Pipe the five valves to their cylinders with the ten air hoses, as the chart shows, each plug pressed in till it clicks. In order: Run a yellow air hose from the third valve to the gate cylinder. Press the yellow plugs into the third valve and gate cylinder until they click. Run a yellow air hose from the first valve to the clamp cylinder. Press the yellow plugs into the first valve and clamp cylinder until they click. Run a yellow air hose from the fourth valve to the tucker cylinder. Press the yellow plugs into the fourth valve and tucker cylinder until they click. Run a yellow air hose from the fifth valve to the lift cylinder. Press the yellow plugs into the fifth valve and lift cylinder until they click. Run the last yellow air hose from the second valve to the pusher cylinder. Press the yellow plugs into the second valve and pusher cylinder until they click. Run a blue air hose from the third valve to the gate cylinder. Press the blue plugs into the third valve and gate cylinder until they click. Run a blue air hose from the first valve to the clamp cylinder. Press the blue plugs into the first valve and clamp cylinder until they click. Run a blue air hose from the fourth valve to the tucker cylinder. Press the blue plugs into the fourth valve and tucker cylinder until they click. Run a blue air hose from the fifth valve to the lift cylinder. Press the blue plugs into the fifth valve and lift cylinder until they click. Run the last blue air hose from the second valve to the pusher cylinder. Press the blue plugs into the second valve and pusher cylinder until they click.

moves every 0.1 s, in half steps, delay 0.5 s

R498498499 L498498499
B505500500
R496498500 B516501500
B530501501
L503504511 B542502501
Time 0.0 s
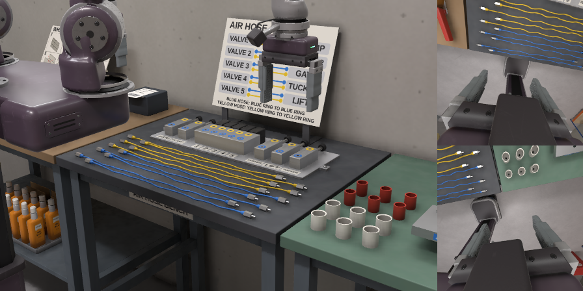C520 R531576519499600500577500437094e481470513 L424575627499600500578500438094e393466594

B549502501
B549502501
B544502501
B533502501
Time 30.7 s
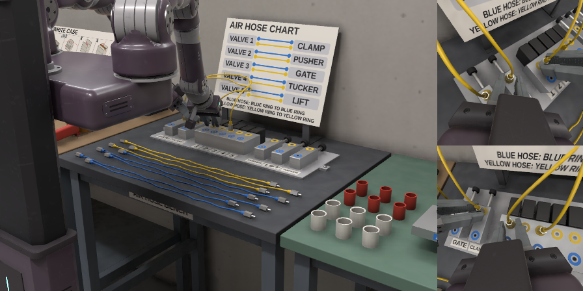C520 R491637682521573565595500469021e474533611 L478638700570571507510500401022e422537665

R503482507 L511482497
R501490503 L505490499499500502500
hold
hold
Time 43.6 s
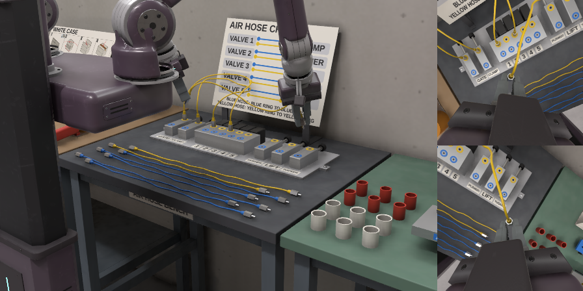C520 R549609598513590542599485501014e520491563 L473609660534592521525512404014e434492632

R523538593517508503500 L574538528501486479500
R525554575507504500500 L559554533
R522562553 L541560529500498496500
R514562534501502498500 L525558524
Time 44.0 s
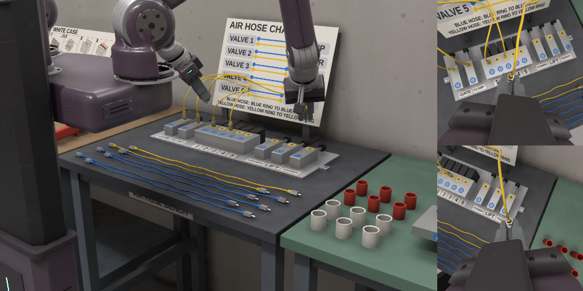C520 R552609607512580558599494488014e524497563 L490608657551582528540506408014e440497628

R507558516 L511550513501498498500
R501550505 L502540504
R499540502 L499530502
R497530501 L497522501
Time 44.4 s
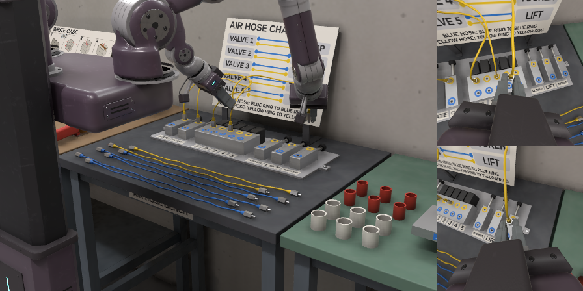C520 R558617627512573567598501482014e526511573 L506617663559574533549500413014e448511629

R497518501 L497512501
hold
R497498498
hold
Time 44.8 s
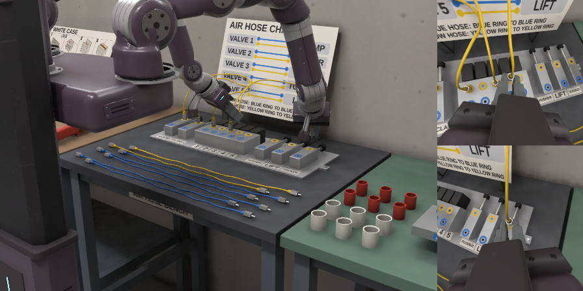C520 R561630632513573567598501481014e528525576 L511628667559573534550500413014e451523631

hold
hold
R495498501 L497498501
hold
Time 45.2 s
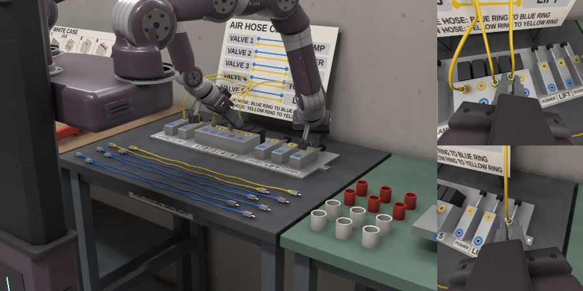C520 R561635632513573567598500481014e528529577 L511632667559573534550500413014e451527632

L495498501
hold
hold
L498498499
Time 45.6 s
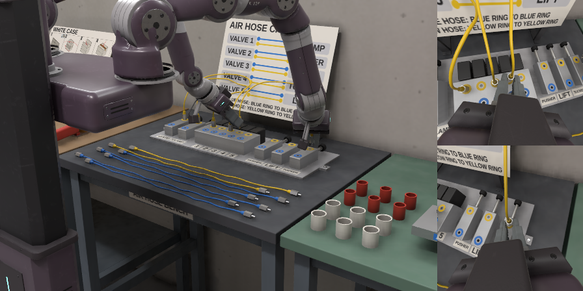C520 R561635632513573567598500481014e528529577 L511632667559573534550500413014e451527632

R496500500502500501500 L498502499
R492508502502500504500 L499510497499500497500
R492512502 L499512497
R495510501501500503500 L498512499
R496510500 L496512500
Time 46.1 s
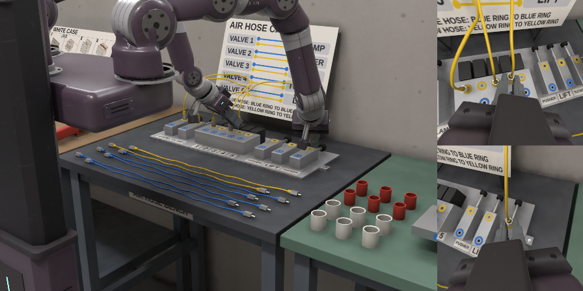C520 R560635632513573567598500481014e528529577 L510632667559573534550500413014e451527632

R497512498 L496514500
R497514498 L495516497
R497516498498500499500 L495516497
R496512500 L497512498
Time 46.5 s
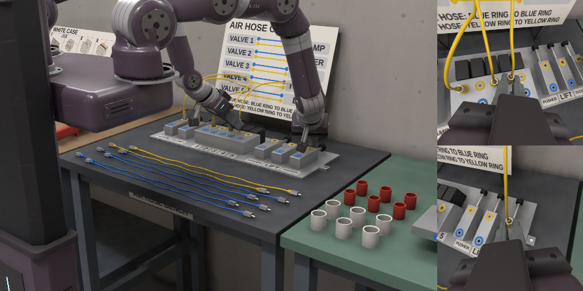C520 R560637633512573568598502481014e528531577 L511634667560572534550499413014e451529632

R497502501 L497502498
R497498501 L497498498
hold
hold
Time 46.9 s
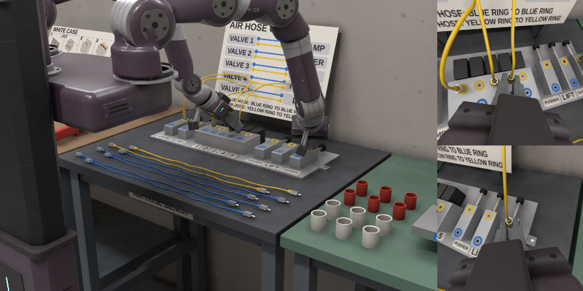C520 R559638633511572569598503481014e529534577 L511636667561571535550499413014e451531632

R498498499500500500510 L497498498500500500510
R498498499500500500507 L497498498500500500507
hold
hold
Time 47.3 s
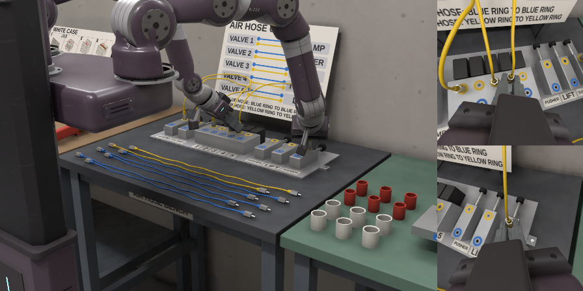C520 R559639633511573568598503481014e529533577 L511636667560572534550499413014e451531632

R496494502 L499496502
R498484511 L504484505
R501472517 L512474507
R501470517 L514472508497500501500
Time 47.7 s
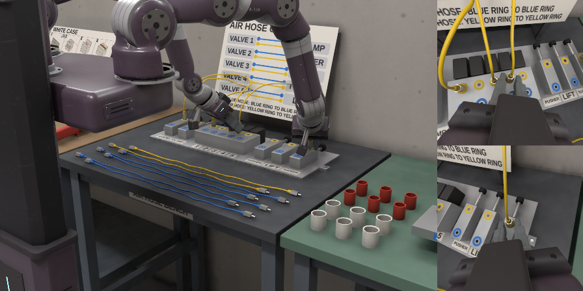C520 R560639633511573568598503481021e529533577 L511636667560572534550499413021e451531632

R501476514 L510476506
R499486509 L504484505
hold
hold
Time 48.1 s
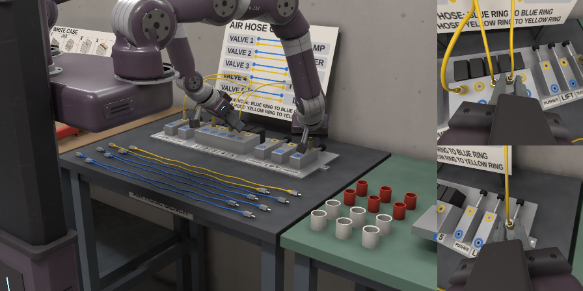C520 R560637634511573568598503481021e528532578 L512634668560572534550499413021e451530632

hold
hold
R496498500500500500480 L496500500500500500480
hold
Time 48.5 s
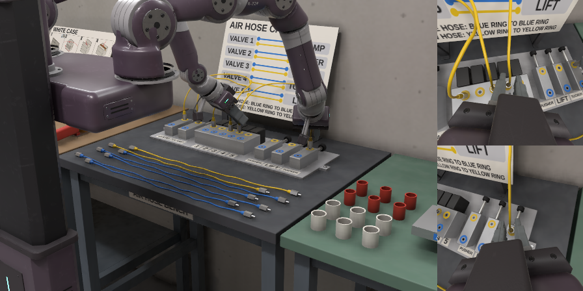C520 R561633637511573568598503481021e527529579 L514630669560573533550498413021e451527632

hold
R497498498
hold
R497500498
R494504499 L497502498
R493512496 L495510497
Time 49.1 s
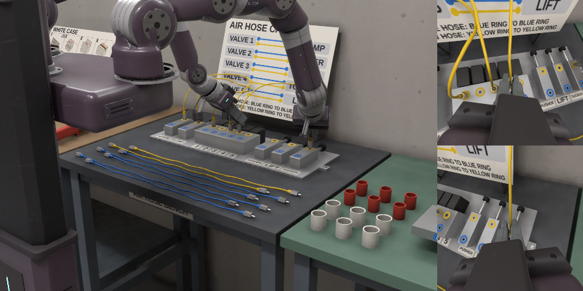C520 R561633637511573568598503481009e527529579 L514630669560573533550498413009e451527632

R493520496 L492518498
R493524496 L492524498
R494528499 L494528499
hold
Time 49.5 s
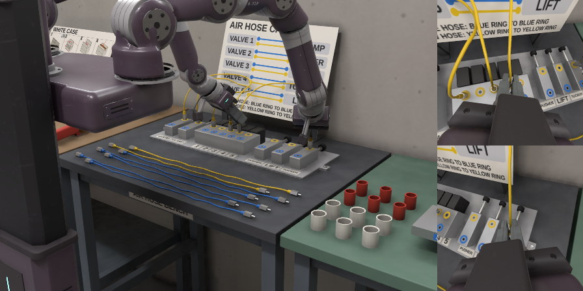C520 R561633637511573568598503481009e527529579 L514630669560573533550498413009e451527632

hold
R496512500 L497510498
R497502501 L498500499
R497498501 L498496499
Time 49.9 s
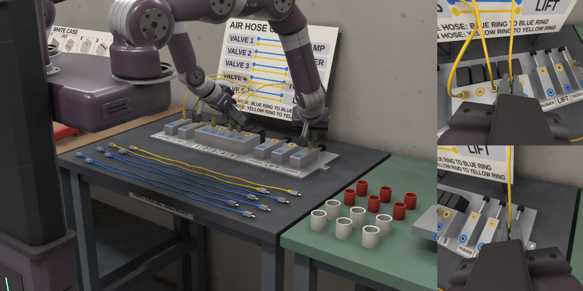C520 R560633636512571569598502481009e528531579 L513631669561572534550499413009e451528633

R497494501 L498492499
hold
hold
hold
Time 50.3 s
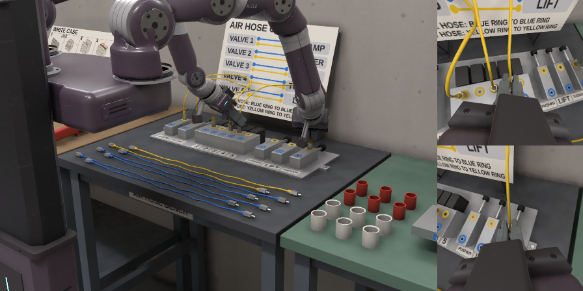C520 R560634637512572568598502481009e528531579 L513632669560572534550499413009e451529633

hold
R497490498
hold
hold
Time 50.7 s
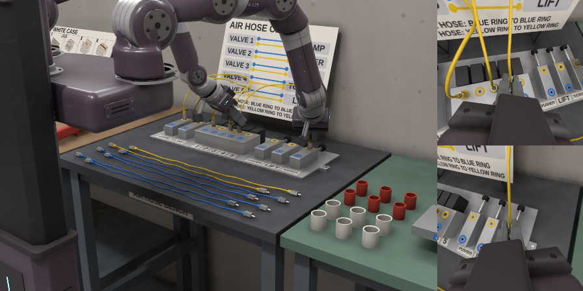C520 R560634637511573567598503481009e527530579 L514631669559574533550499413009e451528632

hold
R495494497500500500516 L498496499501500498516
hold
hold
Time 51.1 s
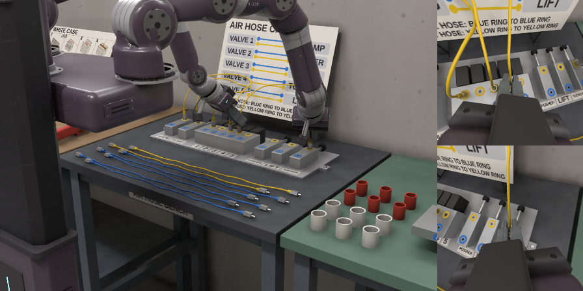C520 R560634637511573568598503481008e527530579 L514631669559573533550499413009e451527632

hold
R496490491 L488490497
R491474472500504500500 L470474487
R487462455494506499500 L456462481499504506500
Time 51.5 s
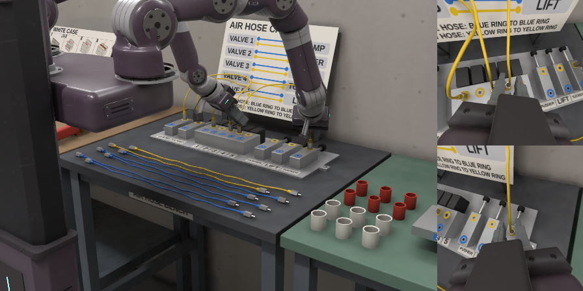C520 R560633637511573568598503481024e527529579 L514630669560573534550499413025e451527632

R484460449484504495500 L445460479499510518500
R484466449475500495500 L442466484499514525500
R484476453469496493500 L441478490499516529500
R486484457467494492500 L439486496498518534500
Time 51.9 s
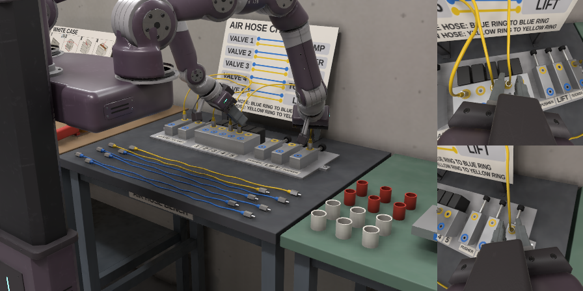C520 R560631634512573568598503480024e528525577 L511628668560573533550499413025e450524632

R485490459467494492500 L439492501497518536500
R484494460467492492500 L438496502498516534500
R481496461466488491500 L436498501498516534500
R481496461466488491500 L434498500498518534500
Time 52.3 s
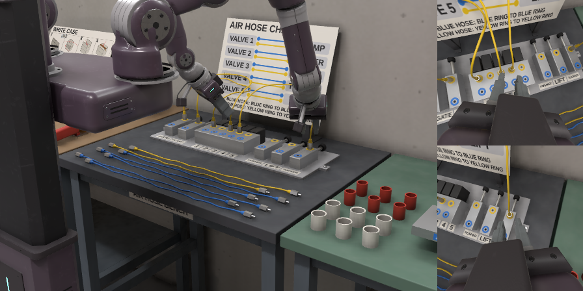C520 R558624624515580558598497479024e526515575 L501622664552580529543504410025e447514632

R483496462466486491500e488490509 L438498502498520534500e501482514
R483496462466486491500e490494508 L440498504498520534500e504486512
R485496463466484491500e490494513 L440500504500518535500e502494508
R483498462466484491500 L440500504501518533500
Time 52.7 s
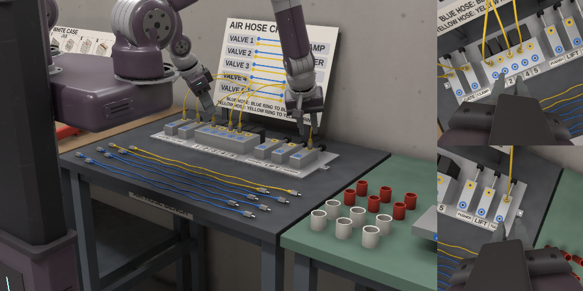C520 R555622616518591538598486487024e522507576 L488620664534592522529512405025e443506633

R478498459465482493500 L440498504501520533500
R481494461467480492500 L441498502501520533500
R484496465468480490500 L441500502501520533500
R486500466468480490500 L443502501502520532500
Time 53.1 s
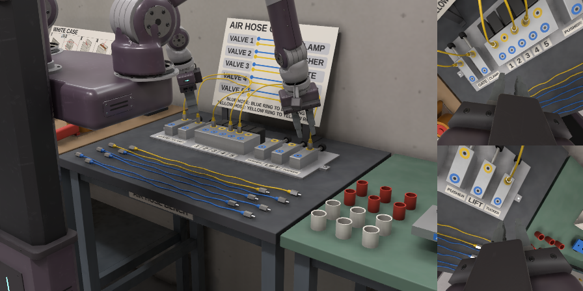C520 R553621608522596518597478501024e518502579 L475620665513598517512515402025e443502635

R487502467468480490500 L445504502502520532500
R487506467467480492500 L445506502502520532500
R486510468469480493500 L448510501505520531500
R486512468470480491500 L451514501505520531500
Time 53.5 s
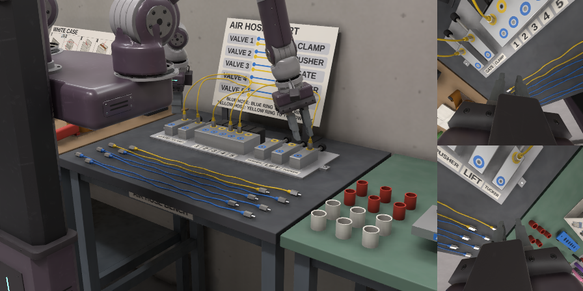C520 R550621600526596499594474521024e514501581 L463620665492598517493516402025e442501636

R487516471470478491500 L451518501505520531500
R489520472471478494500 L452522502506520529500
R489524475471478494500 L458526500507520527500
R488526477472478492500 L461528500507522527500
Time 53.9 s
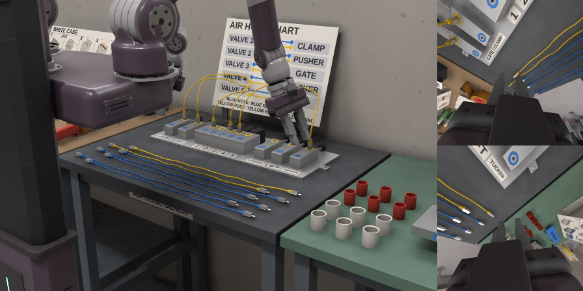C520 R548622592534592481588476541024e510503584 L452621666473594520475514404025e443504636

R490528478472478492500 L461528500507522527500
R490530478472478492500 L461530500507520527500
R490532478472480492500 L463532499508518526500
R491530480476484493500 L465532500507514520500
